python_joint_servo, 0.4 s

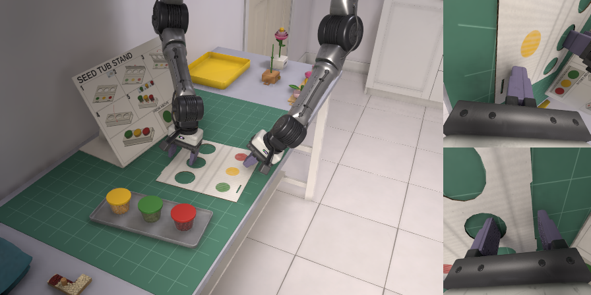R joints 4 8 -32 63 2 -69 40, 341 -179 18, -3 -16 -99, -18 -97 16, 61. L joints 11 5 -36 49 63 -54 -13, 339 29 26, -12 -63 -76, -13 -75 64, 0. Torso joints 627. Base. Camera 1368 145 784, -81 -16 -57, -20 98 1
right.servo_j([0.076, 0.141, -0.550, 1.107, 0.043, -1.203, 0.698])
right.gripper.move(0.061)
left.servo_j([0.191, 0.088, -0.636, 0.847, 1.094, -0.935, -0.220])
left.gripper.move(0.000)
torso.move(0.627)
base.move(0.000, 0.000, 0.000)

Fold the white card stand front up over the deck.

right.servo_j([0.049, 0.176, -0.504, 1.120, 0.195, -1.082, 0.590])
